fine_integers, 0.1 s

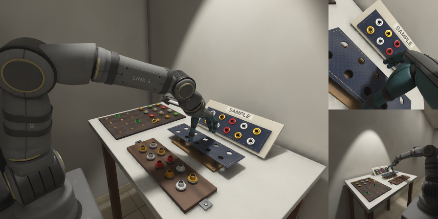R 513 -104 56, 3 -1 -100, 100 0 3, 81, tips 13 -11 103, 18 89 104, 3 89 105. Base. Camera 106 -458 359, 54 75 -38, 81 -58 0
51263,-10406,5580,22040,22074,231,8060,1268,-1056,10318,1784,8908,10400,301,8917,10519,0,0,0

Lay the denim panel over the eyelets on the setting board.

51259,-10409,5577,22035,22077,225,8060,1270,-1073,10356,1584,8908,10401,301,7217,10419,-2,13,5
